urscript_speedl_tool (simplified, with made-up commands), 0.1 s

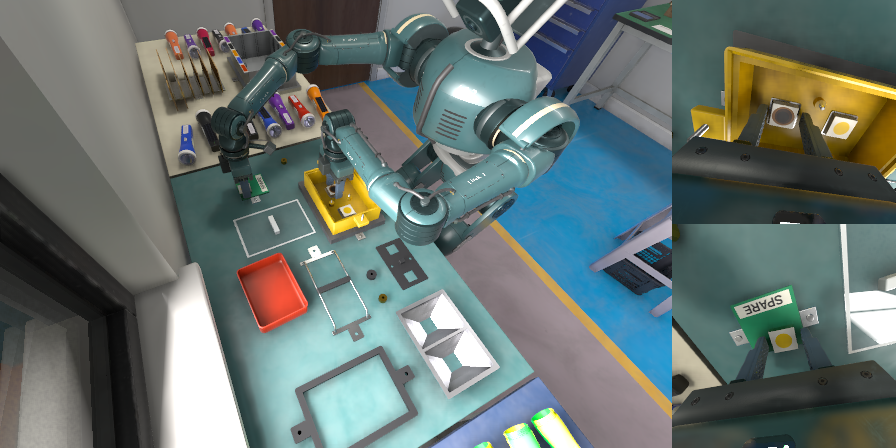R -220 667 617, -1 100 1, 37 1 -93, 47. L 31 662 621, 0 100 -1, 44 -1 -90, 45. Base. Camera 690, 4 80 60, 100 -5 0

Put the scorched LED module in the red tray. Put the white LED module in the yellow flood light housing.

right: speedl(in_tool([0.000, 0.000, 0.000, 0.00, 0.00, 0.00]), a=5)
right: rq_move(184)
left: speedl(in_tool([0.000, 0.000, 0.000, 0.00, 0.00, 0.00]), a=5)
left: rq_move(184)
set_base([0.000, 0.000, 0.00])
